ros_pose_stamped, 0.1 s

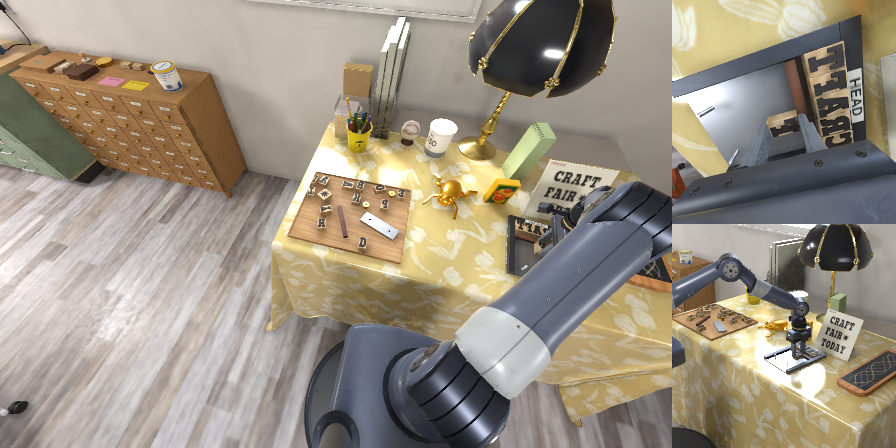R 563 -366 37, 0 0 -100, 99 -12 0, 41. Base. Camera 10 171 751, 54 15 -83, 26 -96 0
pose: {position: {x: 0.5631, y: -0.3657, z: 0.0370}, orientation: {x: 0.747, y: 0.664, z: 0.002, w: 0.001}}
gripper: {position: 0.0410}
base: {forward: 0.0000, left: 0.0000, turn_left: 0.000}

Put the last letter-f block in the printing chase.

pose: {position: {x: 0.5702, y: -0.3664, z: 0.0370}, orientation: {x: 0.748, y: 0.664, z: 0.003, w: 0.001}}
gripper: {position: 0.0349}
base: {forward: 0.0000, left: 0.0001, turn_left: 0.000}
